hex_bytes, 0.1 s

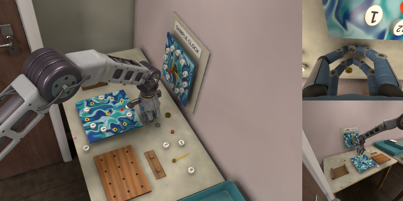R 62 900 754, 12 99 8, -48 -1 88, 17, tips 18 -17 146, 18 17 146, -18 6 146, -18 -6 146. Base. Camera 1723, 5 73 68, 100 -7 0

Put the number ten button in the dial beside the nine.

800800800800800800FCC800800800800800800800800800800800800800800800
